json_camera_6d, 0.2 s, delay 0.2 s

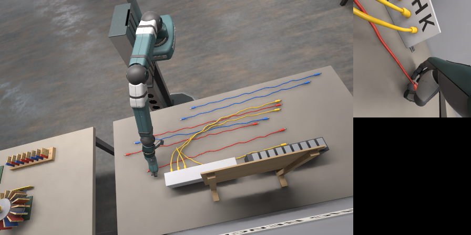R -142 319 1215, -14 51 85, 27 84 -46, 5, tips 18 32 106, 18 61 107, 6 43 74. Base. Camera 2004, -18 -42 -89
{"arm": {"position": [-0.142, 0.319, 1.215], "rotation": [0.951, -0.163, 0.261, 0.272, 0.843, -0.465], "gripper": 0.005, "thumb": [0.018, 0.032, 0.106], "index": [0.018, 0.061, 0.107], "middle": [0.006, 0.043, 0.074]}, "base": [0.000, 0.000, 0.000]}

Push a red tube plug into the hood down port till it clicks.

{"arm": {"position": [-0.141, 0.320, 1.219], "rotation": [0.951, -0.163, 0.261, 0.272, 0.843, -0.464], "gripper": 0.000, "thumb": [0.018, 0.036, 0.106], "index": [0.018, 0.057, 0.108], "middle": [0.006, 0.043, 0.075]}, "base": [0.000, 0.000, 0.000]}
